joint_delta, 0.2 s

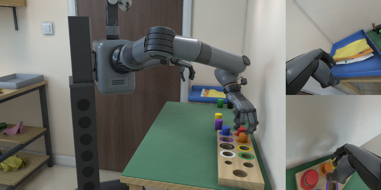R joints 68 107 -81 106 -114 82 -73, 451 -510 841, 0 -1 -100, 7 -100 1, 46, tips 17 16 124, 26 78 124, 6 78 125, -13 40 66. L joints 17 58 -20 128 32 -74 46, 571 244 876, 17 0 -99, -99 4 -17, 37, tips 17 -20 124, 26 -73 125, 6 -73 125, -15 -73 121. Torso joints 529. Base. Camera -157 -1297 1220, 26 93 -26, 96 -27 -1

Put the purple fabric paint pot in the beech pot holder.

R514504519527510529498499t500500500i500500500m500500499r500500500 L500500500499500500500501t500500500i500500500m500500500r500500500 B500500500
